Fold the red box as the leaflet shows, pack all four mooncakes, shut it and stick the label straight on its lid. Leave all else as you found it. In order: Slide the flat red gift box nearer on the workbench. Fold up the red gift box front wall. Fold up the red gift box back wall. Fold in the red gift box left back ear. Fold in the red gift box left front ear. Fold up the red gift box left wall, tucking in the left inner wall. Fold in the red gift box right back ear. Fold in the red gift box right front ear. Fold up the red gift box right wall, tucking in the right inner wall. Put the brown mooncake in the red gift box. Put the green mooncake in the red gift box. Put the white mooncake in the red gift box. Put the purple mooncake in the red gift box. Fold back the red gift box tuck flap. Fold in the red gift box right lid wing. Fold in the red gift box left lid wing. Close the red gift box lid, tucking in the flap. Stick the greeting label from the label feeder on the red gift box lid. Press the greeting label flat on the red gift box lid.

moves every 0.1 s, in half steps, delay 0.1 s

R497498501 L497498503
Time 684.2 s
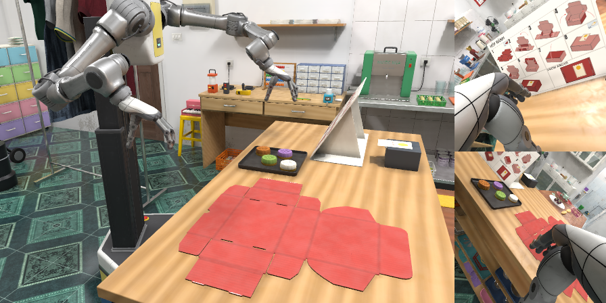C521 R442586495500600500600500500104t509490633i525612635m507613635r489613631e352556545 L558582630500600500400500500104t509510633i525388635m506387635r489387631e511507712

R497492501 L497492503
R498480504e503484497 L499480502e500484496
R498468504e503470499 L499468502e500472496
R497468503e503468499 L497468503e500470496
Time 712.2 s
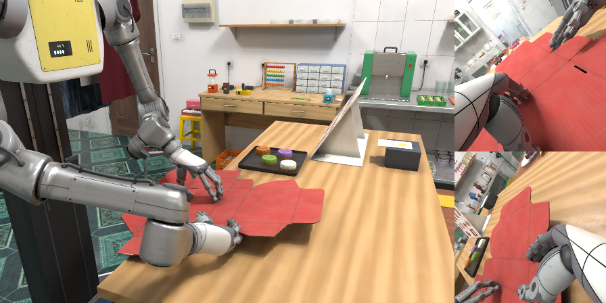C521 R493614433491522597589545498048t514523634i525584635m506589635r489585631e395554394 L477623481511599495408512536104t509510633i525387635m506387635r489387631e428583580

R495500507495498496500t500504500i500496500r500494500 L502508501506500516500
R491500511491498492500t499494501i500500501m501500500r500499500 L499508502502500505500
R485498515488504488500t499496501m501500500r500499500 L497508503m501500501
R482492516489508486500t499496501i500499500e458502477 L497506503500500500500
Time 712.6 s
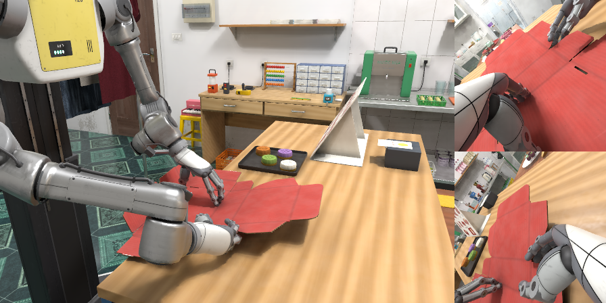C521 R492615434492526596591542496043t514525634i525580635m505588635r489581632e394554394 L478624481503600499407503536104t509510633i525387635m506388635r489387631e430583576

R480490515491508490500t500505500i500496500m501497500
R483488514494508493500t501515497i499491498m501494499r500497499
R483488514496506494500t502525493i499487497m501490499r500496499 Lm502498501
R484488517495506491500t502524492i499487496m501490498r500495499 Lm502497500
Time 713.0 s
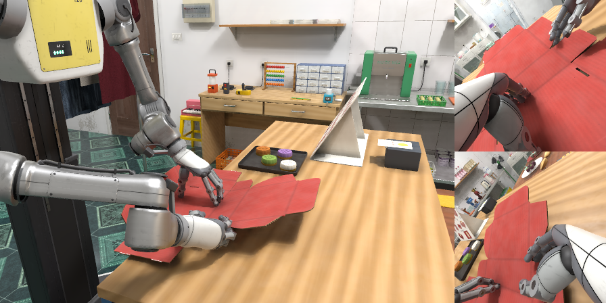C521 R489613435501533594593535487032t516533632i524574634m505588635r489581631e385554389 L477624481504600499407504536104t509510633i525387635m506389635r489387631e430583576

R485490520493506490500t500517494i499491498m501490499 Lm502496500
R486494522492506492500t498503499i500498500m501493499r500497500
R487500525494506493500t498502499i500499500m501492499r500496500 Lm502494500
R491506526494506493500t497499501i500501500m501494499r500498500 Lm502493500
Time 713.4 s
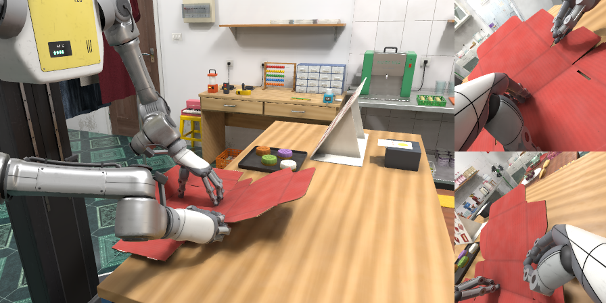C521 R487612437508538592594529480008t519550627i523564632m505585635r489577631e379553386 L477624481504600499407504536104t509510633i524388635m507391636r489387631e430583576

R492510523492508492500t498503499i500498499m501493499r500501500
R492510523491510492500t498501499i500499499r500503500 Li501499500m501492499
R493508521491510492500t498503498i500498499r500502500 Lm501491499
R493500525492510492500t498504498i500497499m501493499r500498500e475524517 Lm501490498
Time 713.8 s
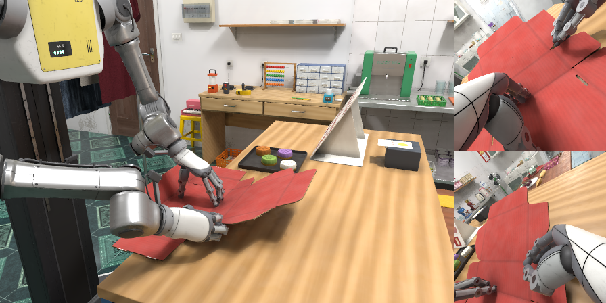C521 R486615440517543589593522472007t519551627i524564632m506583634r489578631e375553385 L477625481503600499407503536104t509510633i525388635m507391636r489387631e430583576

R497494527494510493500t499511496i499490498m500487498r500495499e468540532 Lm501490498
R500494524496508494500t499508497i499492498m500488498e472546538
R502498514t498501501i500496500m501491499e487528525 Lm501491499
R503498508501502498500t497493504i500500501m501496500r500500501e500508509
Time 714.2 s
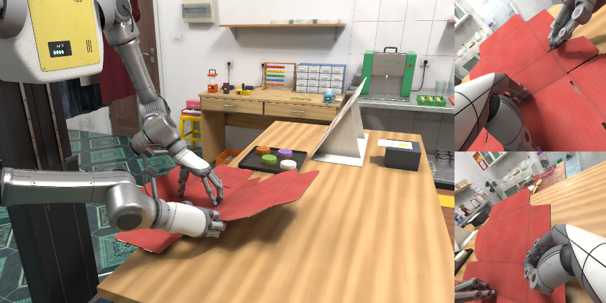C521 R487615443524546585592517465001t520553627i524563632m505578634r489574630e369560390 L477625481503600499407503536104t509510633i525389635m506388635r489387631e430583576

R504498506t497485506i501505502m501499501r500501501 Lm502492499
R504500506t496484505i501506502m501500501 Lm502492499
R502498505t499501499i500499499m501496499r500498500
R500498504t501520492i499489496m500491498r500496499
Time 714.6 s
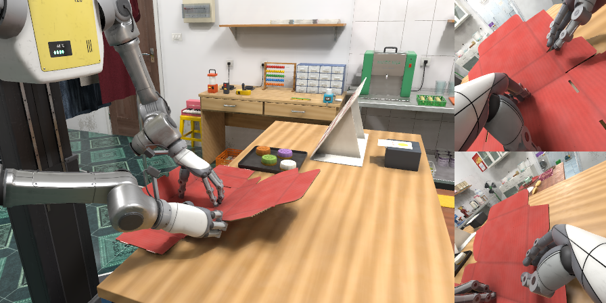C521 R488615442525546585592517464019t517538633i525568635m506579635r489574631e369561391 L477625481503600499407503536104t509510633i525389635m506386635r489387631e430583576

Rt503528487i498484494m500489497r500495499 Lm502494499
Rt501519491i499490496r500496499 Lm502495499
Rt499509497i499492498
Rt500499500i500497499m501495499r500499500
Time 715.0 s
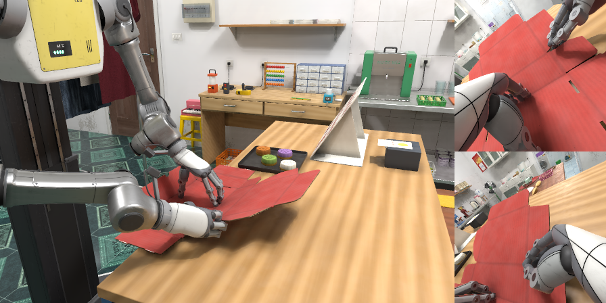C521 R488615442525546585592517464000t520553628i524562633m506575634r489570630e370560391 L477625481503600499407503536104t509510633i525389635m507386635r489387631e430583576

Rt498491503i500501501m501498500r500501501
Rt497484505i501506502m501500501r500502501 Lm502495500
Rr500501501
Rt500499500i499500500m500497499r500499500 Lt500499500
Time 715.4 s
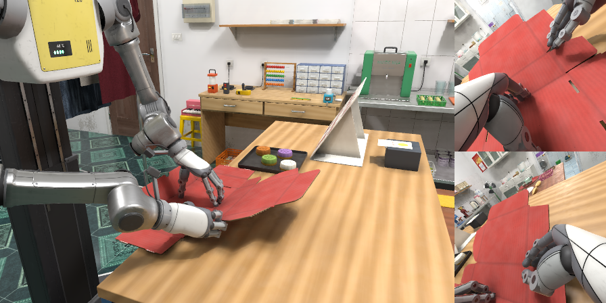C521 R488615442525546585592517464014t517541632i525566635m506577635r489571631e370560391 L477625481503600499407503536104t509510633i525389635m506386635r489387631e430583576

Rt504518493i498489496m500492498r500497499
Rt506530486i498482493m500488496r500495498 Lm502496500
Rt502524489r500495499 Lt500499500
Rt503512494i499491497m501491498r500498500 Lt500498500
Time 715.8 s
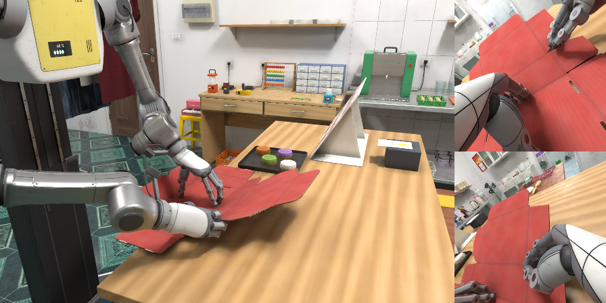C521 R488615442525546585592517464000t519552628i525561633m506573634r489568630e370560391 L477625481503600499407503536104t509510633i525389635m507387636r489387631e430583576

R499498508t500502499i499495499m501496499
Rt499494502i499500500m501499500 Lt500497500
Rt497486504i500504501m500501500r500501501
Rt497486504i500506502m500501501r500501501 Lt500497501
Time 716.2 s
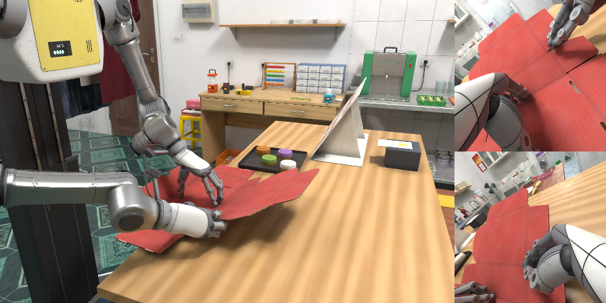C521 R488615442525546585592517464002t519549629i525562634m506574635r488567631e370561391 L477625481503600499407503536104t509509632i525389635m507387636r489387631e430583576

Rt499496501i500501500m500498500 Lm501496499
Rt503515494i499491497m500493498r500497499
Rt506529487i498483493m500489497r500494498 Lt500498500
Rt505523489m500489497
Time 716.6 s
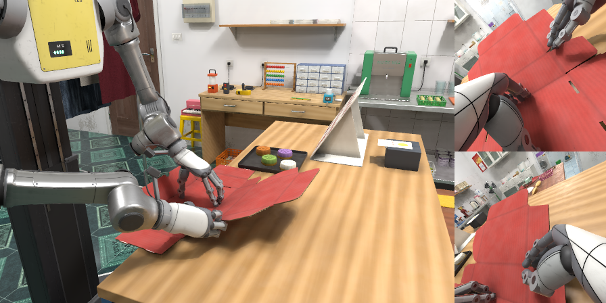C521 R488615442525546585592517464002t519549629i524560633m506574635r488567631e370561391 L477625481503600499407503536104t509507633i525389635m506387635r489387631e430583576

Rt502512495i499491497m501492498r500497499
Rt500502499i499495498m501496499
Rt499494502i499500500m501499500r500501501
Rt497486504i500504501m500502500r500502501
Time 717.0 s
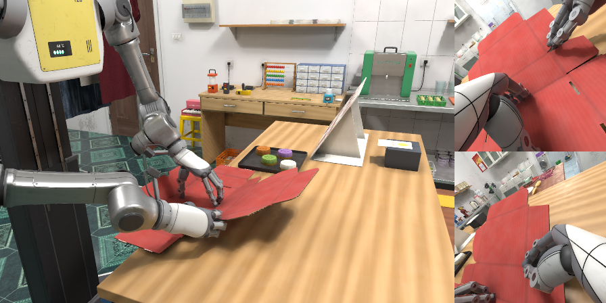C521 R488615442525546585592517464000t519552628i525561634m506571634r488563630e370561391 L477625481503600499407503536102t509506633i525389635m506387635r489387631e430583576

Rt497486504i501506502m500502500
Rt500498500i500500501m500498499r500499500
Rt503517493i498490496m500493498r500497499 Lm502496500
Rt506529487i497482493m500489497r500495498
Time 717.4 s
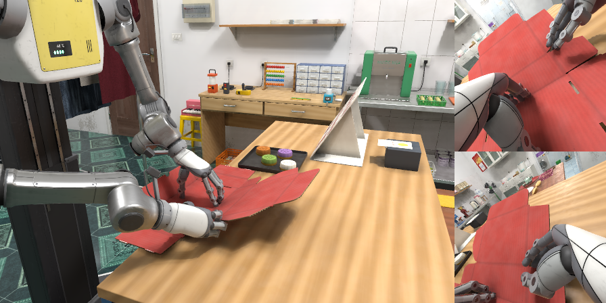C521 R488615442525546585592517464011t517542631i525564635m506574635r488566631e370561391 L477625481503600499407503536102t509506633i525389635m506387635r489387631e430583576

Rt505522490
Rt502511495i499491496m501493498r500498500
Rt500501499i500495498m501497499r500501501
Rt499493502i500499500m501500500r500502501
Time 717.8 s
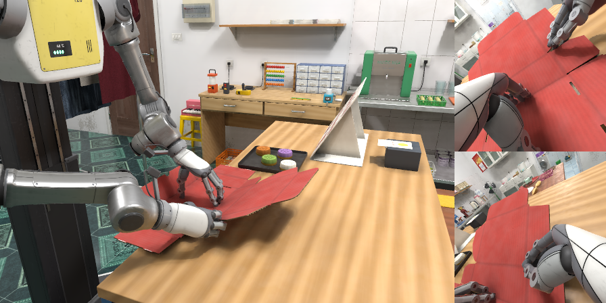C521 R488615442525546585592517464000t520553628i524562634m506570634r488562630e370560391 L477625481503600499407503536102t509506633i525389635m507388635r489387631e430583576

Rt497486504i501504502m500502501r500503501
Rt497486504i501506502m500502501
Rt499497501i500501500m500499500
Rt503516494i498490496m500494498r501498499
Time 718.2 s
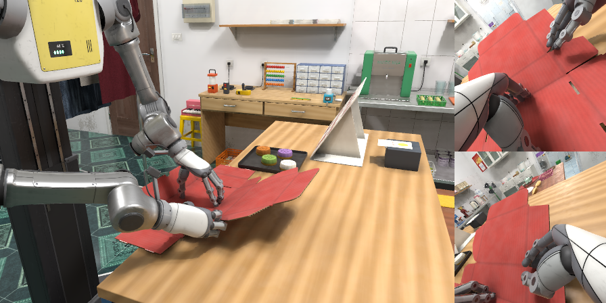C521 R488615442525546585592517464014t517540632i525566636m506574635r488566631e370561391 L477625481503600499407503536102t509506633i525389635m506387635r489387631e430583576

Rt506529487i497483493m500490497r501496499
Rt505523489
Rt503512494i499491496m501492498
Rt501503499i499494498m501496499r500501500
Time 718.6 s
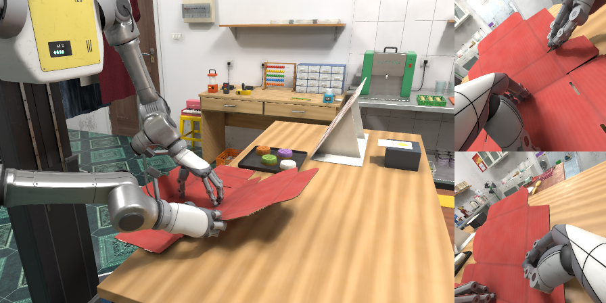C521 R488615442525546585592517464000t520554627i524561634m506571634r489562631e370560391 L477625481503600499407503536102t509506633i525389635m507388635r489387631e430583576

Rt499494502i500499500m501499500r500502501
Rt497487504i500504501m500502500r500502501
Rt497486504i501505502m500502501
Rt499496501i500501500m500499500
